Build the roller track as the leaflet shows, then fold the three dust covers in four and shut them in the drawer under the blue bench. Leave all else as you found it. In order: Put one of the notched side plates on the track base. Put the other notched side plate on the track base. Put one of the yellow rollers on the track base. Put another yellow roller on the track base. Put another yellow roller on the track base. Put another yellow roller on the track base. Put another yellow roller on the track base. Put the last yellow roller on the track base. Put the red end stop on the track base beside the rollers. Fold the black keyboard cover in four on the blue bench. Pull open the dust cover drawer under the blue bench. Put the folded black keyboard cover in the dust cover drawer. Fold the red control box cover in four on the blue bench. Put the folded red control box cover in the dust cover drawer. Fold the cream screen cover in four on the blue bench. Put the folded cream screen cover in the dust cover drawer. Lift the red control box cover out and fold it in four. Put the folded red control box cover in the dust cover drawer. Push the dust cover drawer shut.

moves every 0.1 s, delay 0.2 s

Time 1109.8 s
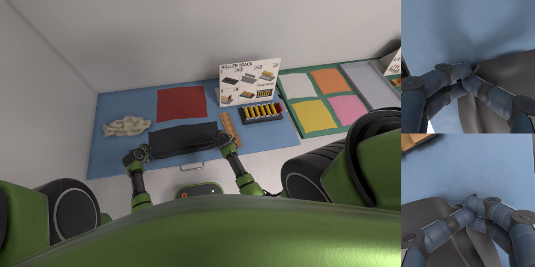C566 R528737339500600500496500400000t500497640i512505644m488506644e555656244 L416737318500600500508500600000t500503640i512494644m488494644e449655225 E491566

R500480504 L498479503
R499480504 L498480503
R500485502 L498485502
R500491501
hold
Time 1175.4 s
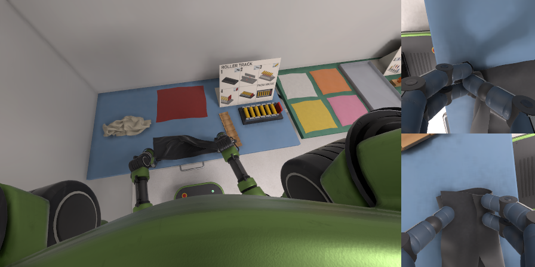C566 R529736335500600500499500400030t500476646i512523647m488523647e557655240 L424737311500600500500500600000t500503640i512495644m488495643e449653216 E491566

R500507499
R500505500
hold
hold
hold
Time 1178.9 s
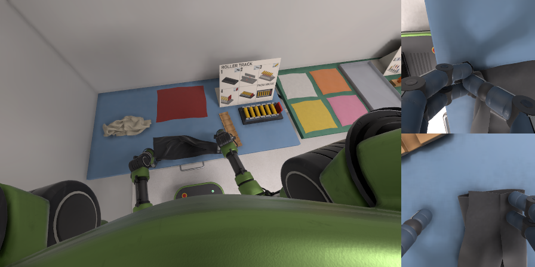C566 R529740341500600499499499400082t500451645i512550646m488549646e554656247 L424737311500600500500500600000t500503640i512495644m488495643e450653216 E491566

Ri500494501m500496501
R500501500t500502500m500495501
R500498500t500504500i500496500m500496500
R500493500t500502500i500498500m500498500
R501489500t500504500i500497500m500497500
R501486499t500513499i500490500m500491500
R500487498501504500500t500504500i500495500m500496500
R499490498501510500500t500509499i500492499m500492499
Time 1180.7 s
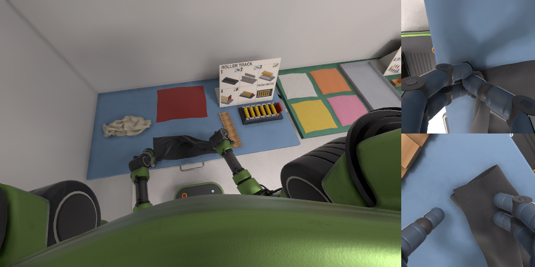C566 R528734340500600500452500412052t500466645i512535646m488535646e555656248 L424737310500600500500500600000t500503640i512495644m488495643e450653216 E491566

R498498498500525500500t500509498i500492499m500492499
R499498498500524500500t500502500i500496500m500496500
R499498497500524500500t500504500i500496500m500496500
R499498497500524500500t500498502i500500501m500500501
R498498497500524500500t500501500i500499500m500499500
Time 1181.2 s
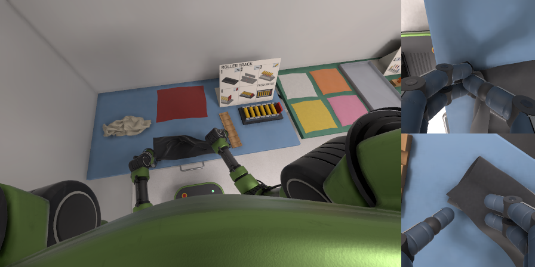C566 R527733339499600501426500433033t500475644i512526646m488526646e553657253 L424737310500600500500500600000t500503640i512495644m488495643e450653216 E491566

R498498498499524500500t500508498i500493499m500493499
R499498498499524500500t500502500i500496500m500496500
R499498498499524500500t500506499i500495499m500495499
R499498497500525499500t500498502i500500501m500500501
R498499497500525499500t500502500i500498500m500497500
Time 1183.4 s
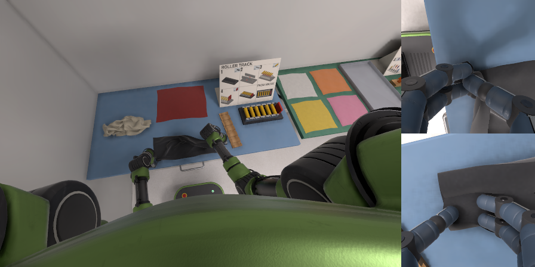C566 R526739338500600500400500494020t500481646i512518646m488518646e547657265 L424737310500600500500500600000t500503640i512495644m488495643e450653216 E491566

hold
hold
Rt500502500i500499501m500499501
R500501499t500504499i500498500m500498500
Rt500510497i500493498m500493498
Rt500514495i500489496m500489496
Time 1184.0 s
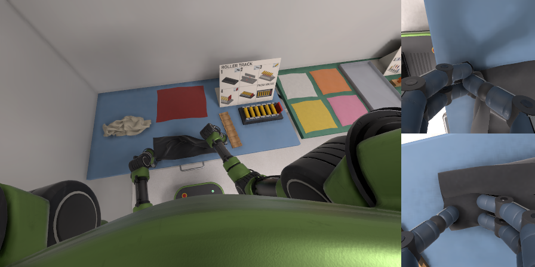C566 R526739338500600500400500494020t500481645i512518647m488518647e547657265 L424737310500600500500500600000t500503640i512495644m488495643e450653216 E491566

Rt500509497i500493498m500492498
Rt500502500i500498500m500497500
Rt500498502
Rt500497502i500501501m500501501
Rt500500501i500499500m500499500
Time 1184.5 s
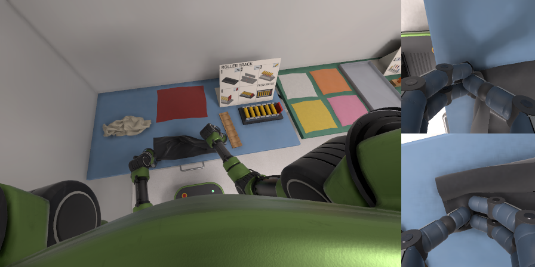C566 R526740338500600500400500494000t500493642i512509644m488509644e547657265 L424737310500600500500500600000t500503640i512495644m488495643e450653215 E491566

Rt500502500i500498500m500498500
Rt500505498i500495499m500496499
R500501499t500511495i500491497m500491497
Rt500515492i500487495m500487495
Rt500522486i500482491m500481490
Rt500522486i500482491m500481490
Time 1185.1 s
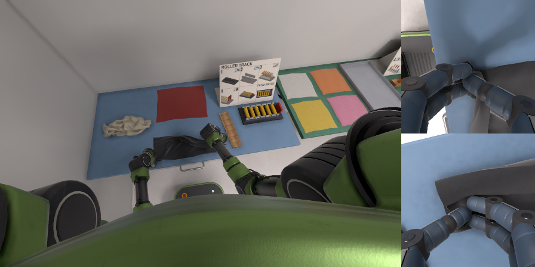C566 R526740338500600500400500494000t500495643i512507644m488507645e547657265 L424737310500600500500500600000t500503640i512495644m488495643e450653215 E491566

Rt500522486
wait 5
R501497499
R501493500
R501489501
R500487503
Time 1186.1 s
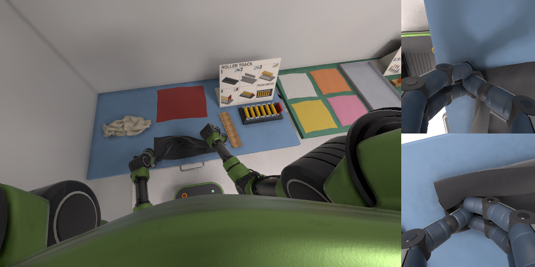C566 R526740338500600500400500494000t500496642i512504644m488505644e547657265 L424737310500600500500500600000t500503640i512495644m488495643e450653216 E491566

R499485507m500481490
R498484510
R498483513
R498484514
R498488510
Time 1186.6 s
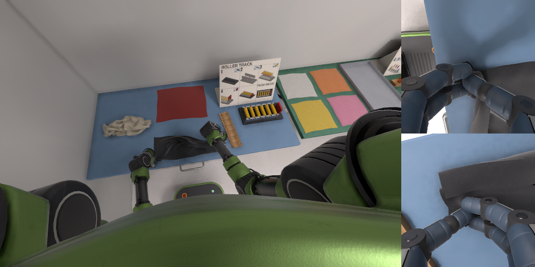C566 R525735340500600500400500494000t500497641i512502643m488505644e547657265 L424737310500600500500500600000t500503640i512495644m488495643e450653216 E491566

R499493506
hold
hold
hold
hold
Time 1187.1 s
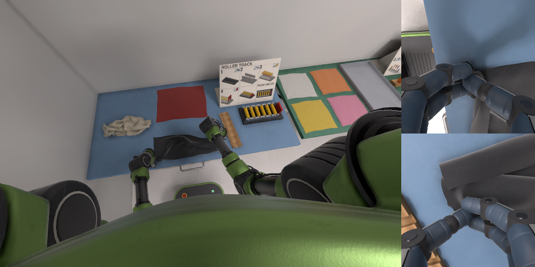C566 R525731343500600500400500494000t500497641i512502643m488505644e546657267 L424737310500600500500500600000t500503640i512495644m488495643e450653215 E491566

hold
R500498505500498500500
R499497511500497500500
R498496516500495500500
R498495518500495500500
R498495518501495500500
R498495518501495500500
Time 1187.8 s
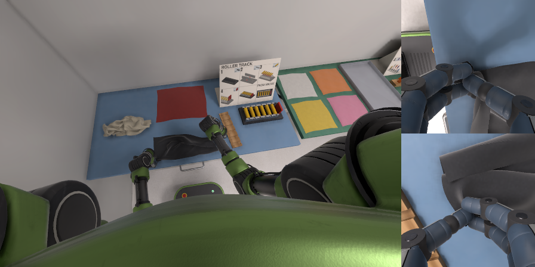C566 R525731346500600500400500492000t500497641i512502643m488505644e545656269 L424737310500600500500500600000t500503640i512495644m488495643e450653216 E491566

R498496518501495500500
R498495518500495500500
R498496518500495500500
R498495518500495500500
R499496513
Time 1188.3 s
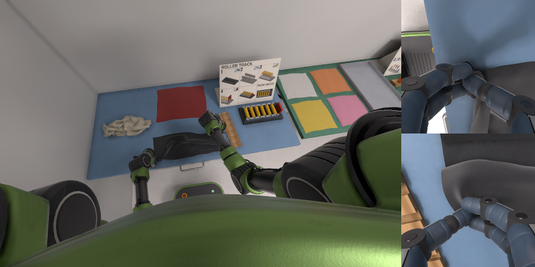C566 R524729353500600500401500485000t500497641i512502643m488505644e543656274 L424737310500600500500500600000t500503640i512495644m488495643e450653215 E491566

hold
hold
hold
hold
R500500500500499500500
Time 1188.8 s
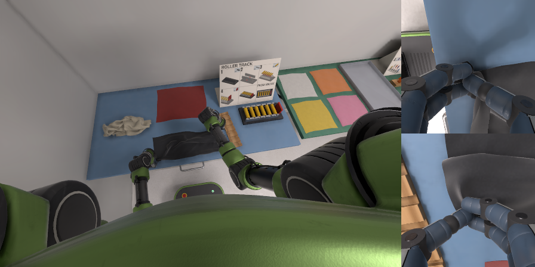C566 R523728358500600500402500481000t500497641i512502643m488505644e541655278 L424737310500600500500500600000t500503640i512495644m488495643e450653215 E491566

R499502506500497500500
R497504513500496500500
R496505519500494500500
R495506522500493501500
R495506523500493501500
R496506523501493500500
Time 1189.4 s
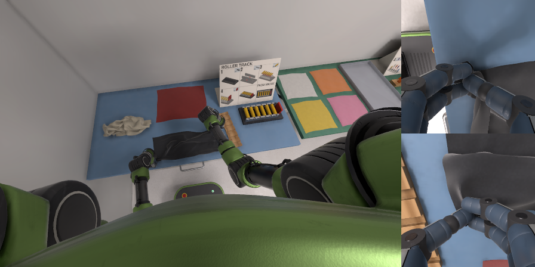C566 R522729361500600500403500477000t500497641i512502643m488505644e540654281 L424737310500600500500500600000t500503640i512495644m488495643e450653215 E491566

R496507521501493500500
R496507520501494500500
R496508518500495500500
R497508517500495500500
R497510515500496500500
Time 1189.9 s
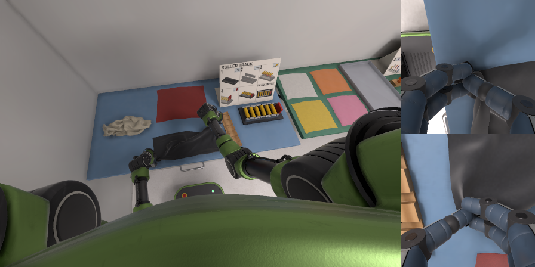C566 R521732370500600500405500468000t500497641i512502643m488505644e537652288 L424737310500600500500500600000t500503640i512495644m488495643e450653215 E491566

R497510514501496500500
R497510514501496500500
R497510513501496500500
R498507510
hold
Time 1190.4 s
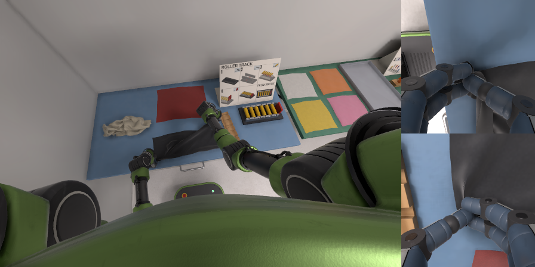C566 R519736376500600500407500463000t500497641i512502643m488505644e534648296 L424737310500600500500500600000t500503640i512495644m488495643e450653215 E491566

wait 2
R500499499
hold
Rt500520487 Lt500483490i500515493m500514493
Rt500514492i500491496m500486494 Lt500487493i500511495m500511495
R501499500t500501500i500502501m500498499 L500500499501499500500t500488495i500510496m500509496
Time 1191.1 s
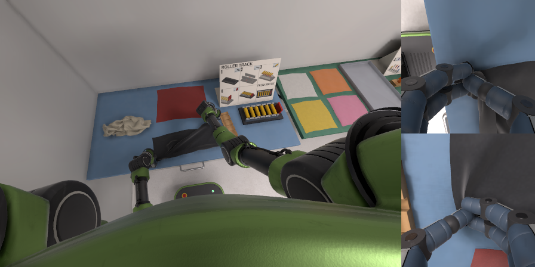C566 R519738379500600501408500460000t500497641i512502643m488506644e533646299 L424737310500600500500500600000t500503641i512495644m488495643e450653215 E491566

R502499500t500490504i500510503m500506502 L501500498t500493497i500506497m500506497
R503499500t500487504i500511503m500508502 Lt500503502i500498501m500498501
Rt500486504i500509502m500509502 L501500498500499500500t500511504i500493502m500493502
R502499500t500493501i500506501m500506501 L501499498t500513504i500491502m500491502
R502499500t500496500i500505500m500504500 Lt500511503i500491502m500492502
R502499500t500498500i500505500m500503500 L501499498500499500500t500506501i500494501
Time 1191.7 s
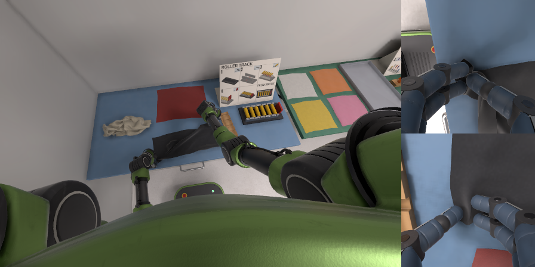C566 R519738379500600501408500460012t500484646i512513646m488514647e533646299 L424737310500600500498500600002t500509644i512491645m488490645e450652214 E491566

R503500500t500497500i500504500m500503500 L501500498t500503500m500497500
Rt500497500i500504500m500504500 L501500498500499500500t500503500i500496500m500496500
R503499500t500497500i500503500m500504500 L501500498i500497500
R502498500t500497500i500503500m500504500 L501500498500499500500t500504500i500496500m500496500
R502495500
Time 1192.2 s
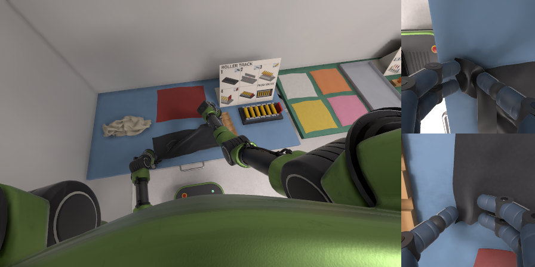C566 R520738380500600501408500460022t500480646i512519646m488519647e533646299 L425738309500600500497500600020t500519646i512482647m488482647e450652214 E491566

R502492499 L501499498500499500500t500503500i500497500m500497500
R501488499i500501500 L501497499
R501486498 L501495499
R501485496500497500500 L501492500
R502485493500494500500 L501489501
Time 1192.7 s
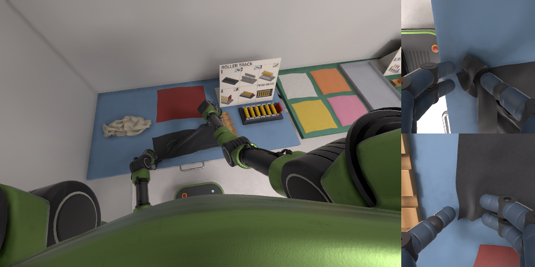C566 R521735380500600501408500460028t500477646i512522646m488522647e534647298 L425737309500600500496500600028t500523646i512478647m488478647e450652214 E491566

R503487488500488500500 L501487503
R504488484500483500500 L501486504
R504490481500480500500 L500486508
R505490479500478500500 L500486512500501500500
R505491478500477500500 L499487517500502500500
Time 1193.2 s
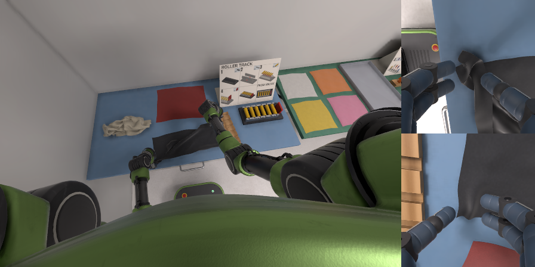C566 R521730376500600500414500449028t500477646i512522646m488522647e537650291 L425733310500600500496500600028t500523646i512478647m488478647e450652213 E491566

R505492478500476500500 L498487521500503500500
R505492477500476500500 L498488523500503500500
R505492477500477500500 L498488524500503500500
R505491477500477500500 L498488524500504500500
R505491477500477500500 L498488524
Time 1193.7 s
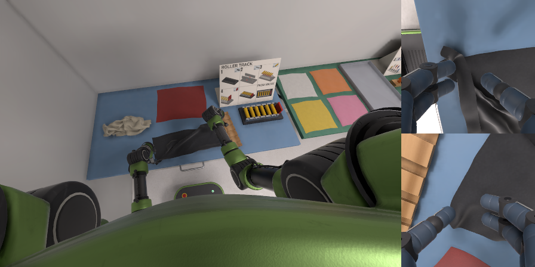C566 R523727368500600500434500425028t500477646i512522646m488522647e542655278 L424728318500600500499500600028t500523646i512478647m488478647e448654218 E491566

R505491477500477500500 L498488525500504500500
R505492479500478500500 L498489524
R504494484501484500500 L499492517
L500495509500501500500
hold
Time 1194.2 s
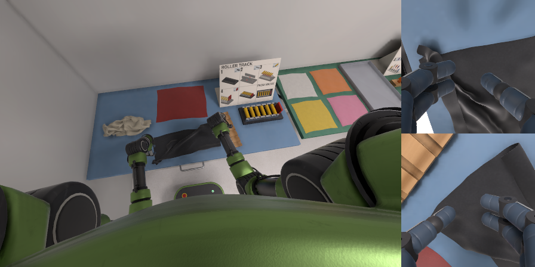C566 R525724360500600500460500409028t500477646i512522646m488522647e548657265 L423724327500600500503500600028t500523646i512478647m488478647e445656226 E491566

hold
hold
hold
R500507498500492500500i500499500m500499500 L501509498t500499500i500501500m500501500
R500515497500485500500t500501500i500499500 L501519496501499500500
R500522496500479500500m500498500 L501527494501498500500t500496499i500504499m500504499
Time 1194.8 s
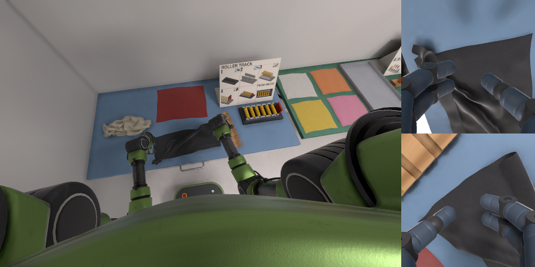C566 R525723359500600501465501406028t500477646i512522646m488522647e549657261 L424723329500600500504500600028t500523646i512478647m488478647e444656228 E491566

R500524497500477500500m500499500 L502529493500497500500t500499500i500501500m500501500
R500524497500478500500t500501500i500499500m500499500 L502526494
R500523497500480500500 L501522495
R500520497500486501500 L501517496
R500516498 L501514496
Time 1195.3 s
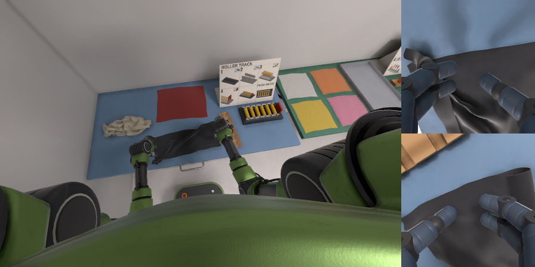C566 R525732358500600500491500400025t500478646i512521646m488521647e550657260 L424733327500600500502500600024t500521645i512480647m488480647e444656228 E491566

R500513499 L501511496
R500511499 L501508495
R500508499 L501505494
R500505499 L501503493
R500503499 L501503494
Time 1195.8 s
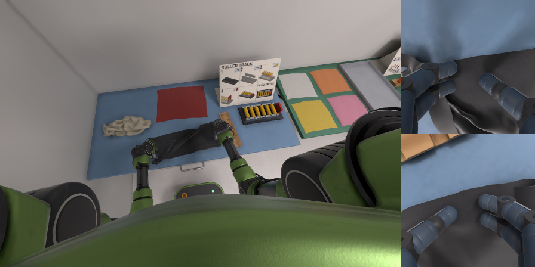C566 R525738357500600500501500400025t500479646i512520646m488520647e549657260 L424738326500600500501500600024t500521646i512480647m488480647e444656229 E491566

R500502499 L501502495
R500503499 L500503497
R500503500 L500503498
hold
hold
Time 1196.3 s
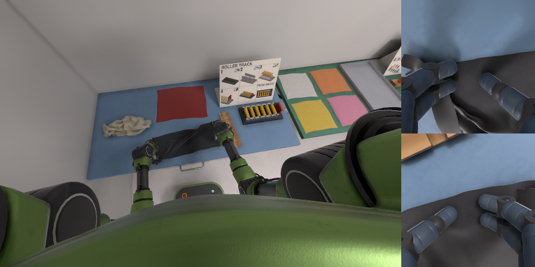C566 R525740357499600500500500400024t500479646i512520646m488520647e549657261 L424740324500600500501500600024t500521646i512480647m488480647e445656227 E491566

hold
R500499499
R500497499t500499500
R501497498
R501497497
R501498496
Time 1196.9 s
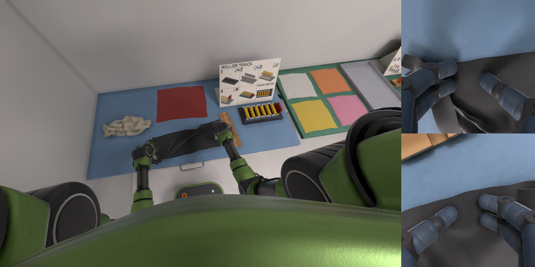C566 R525739358499600500500500400024t500479645i512520646m488520647e549657261 L424740324500600500501500600024t500521645i512480647m488480647e444656228 E491566

R501499496 Lt500501500
R501501497
R501502498
R500503498
R500503499
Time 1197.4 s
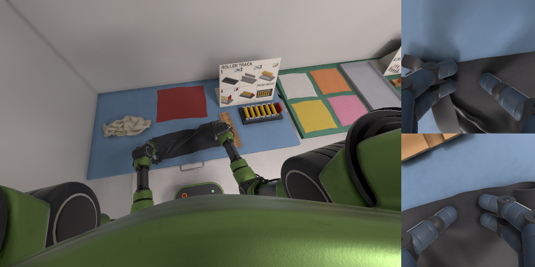C566 R525739357499600500500500400025t500479645i512520646m488520647e549657260 L424740324500600500501500600025t500521645i512480647m488480647e444656228 E491566

hold
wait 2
Rt500502500i500498500m500497500 Lt500498500i500503500m500502500
Rt500507498i500495499m500494498 Lt500493498i500506499m500506499
Rt500515494i500489496m500488496 Lt500485494i500512496m500512496
Rt500518492i500486495m500486495 Lt500481492i500514495m500515495
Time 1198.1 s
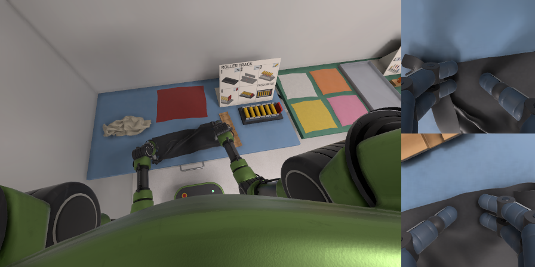C566 R525740357499600500500500400023t500480645i512519646m488519647e549657261 L424740324500600500501500600023t500521645i512481646m488481646e444656228 E491566

R500500499t500511496i500491497m500491497 Lt500489496i500509497m500509497
Rt500501501i500498500m500498500 Lt500499501i500502500m500502500
Ri500500502 Lt500503503i500499502m500499502
Rt500497503i500501502m500500502 L501500499t500504503i500498502m500498502
R500500499t500504499i500496499m500495499 Lt500497500i500503500m500503500
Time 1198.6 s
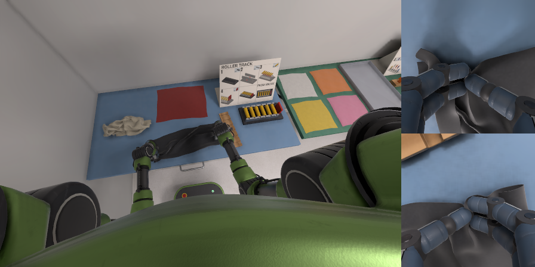C566 R525740356499600500500500400000t500494640i512508643m488508643e550657260 L424740324500600500501500600000t500506641i512492643m488492643e445656227 E491566

Rt500511495i500490496m500490496 Lt500491496i500508497m500508497
Rt500510496i500492497m500492497 L500500499t500492497
Rt500506498i500495499m500494498 Lt500496499i500504499m500504499
Rt500510495i500492497m500491496 L500500499t500493497i500506498m500506498
Ri500491497m500490496 Lm500507498
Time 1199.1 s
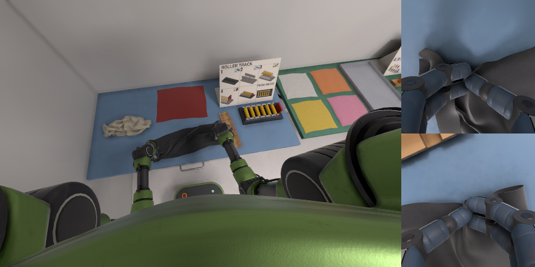C566 R525740356499600500500500400000t500495642i512507644m488507644e550657260 L425740324500600500501500600000t500505642i512494644m488493644e445656227 E491566

Rt500518490i500485493m500484493 Lt500485492i500513494m500513494
Rt500520487i500483491m500482491 Lt500479487i500517491m500518491
Rt500521487i500483491m500482491 Li500518491m500518491
Lt500479487
R501500499 L500500499m500518491
hold
hold
R500500499
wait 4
R500496499 L500497499
R500493499 L500494499
R500488500 L500490499
R500485501 L500488500
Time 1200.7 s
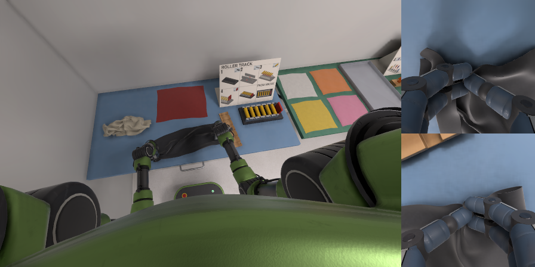C566 R525740356499600500500500400000t500495641i512505644m488505644e549657260 L424740324500600500501500600000t500504642i512495644m488495644e445656228 E491566

R500481504 L499485500
R500477507 L498482501
R500474510 L496478502
R500472512 L495475503
R499470513 L494473504
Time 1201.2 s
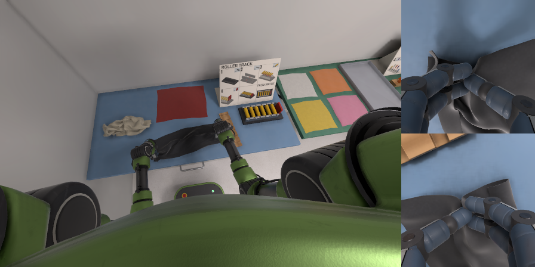C566 R525734357499600500500500400000t500495641i512505644m488505644e550657260 L424736324500600500501500600000t500504642i512495644m488495644e445656226 E491566

R499470514 L494472504
R498470515 L494472504
R497472516 L494472505
R494475517 L492474506
R492478519 L491475508
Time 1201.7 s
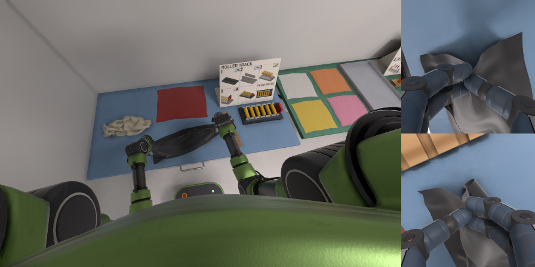C566 R525723363499600500500500400000t500495641i512505644m488505644e549657262 L422726326500600500501500600000t500504642i512496644m488495644e445656226 E491566

R489481520 L489478510
R488484521 L488480513
R487485522 L486483514
R487485523 L486484515
R487485522 L486484515
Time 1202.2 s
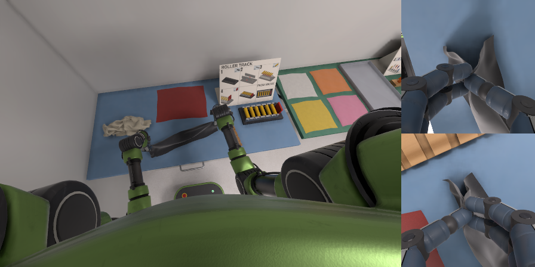C566 R521715370500600500500500400000t500495641i512505644m488505644e547657270 L418716330500600500501500600000t500504642i512496644m488495644e445656230 E491566

R486485523 L486484515
R486485523 L486484515
R487485522 L486484515
R487485522 L486484515
R487485523 L486484515
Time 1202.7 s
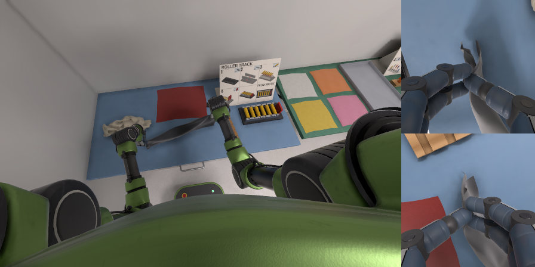C566 R516710379500600500501500400000t500495641i512505644m488505644e543655279 L413710335500600500501500600000t500504642i512496644m488495644e443657237 E491566

R487485523 L485484515
R488486521 L486484514
R491489515 L490488510
hold
hold
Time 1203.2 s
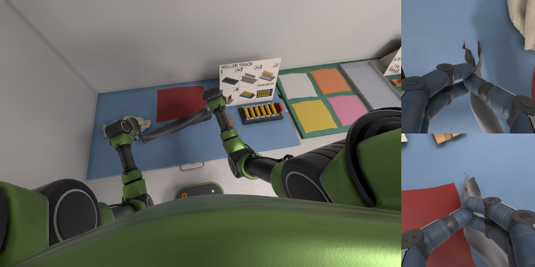C566 R511704388500600500500500400000t500495641i512505644m488505644e540652289 L407705342500600500501500600000t500504642i512496644m488495644e440657244 E491566

L500498500
hold
hold
hold
hold
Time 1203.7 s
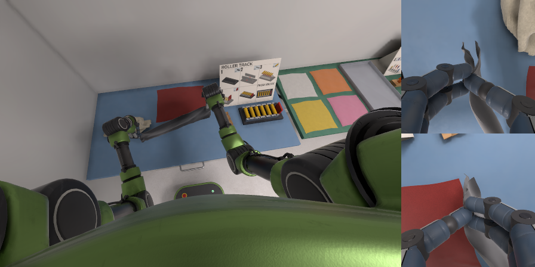C566 R510703390500600500500500400000t500495641i512505644m488505644e539651291 L406703343500600500501500600000t500504642i512496644m488495644e439657246 E491566

hold
hold
hold
hold
hold
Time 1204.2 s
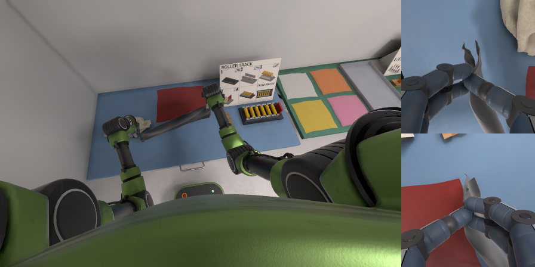C566 R510703390499600500500500400000t500495641i512505644m488505644e539651291 L406703343500600500501500600000t500504642i512496644m488495644e439657246 E491566

R497502506500499500500 L498502505500499500500
R495505512 L495505511
R494508514500498500500 L494508513501498500500
R495510510 L495510511
R499510502 L499511502
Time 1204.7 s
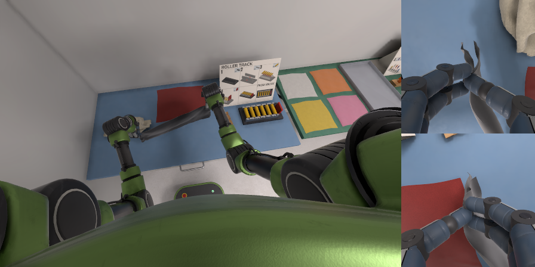C566 R509703392499600500501500400000t500495641i512505644m488505644e538650293 L405703345500600500501500600000t500504642i512496644m488495644e439657248 E491566

R504511492 L503511493
R508511483 L507512483500500500500
R511512477501500500500 L510512477
R512513475 L512513474
R512514474 L512513474
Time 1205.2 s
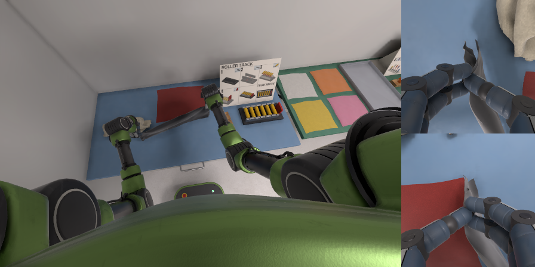C566 R509708392500600500502500400000t500496641i512505644m488505644e538650292 L405708345500600500499500600000t500504642i512496644m488495644e439657247 E491566

R512515475 L512514475
R511515475 L512515475
R511517475 L511517475
R511518476 L511518476
R511519476 L511519476
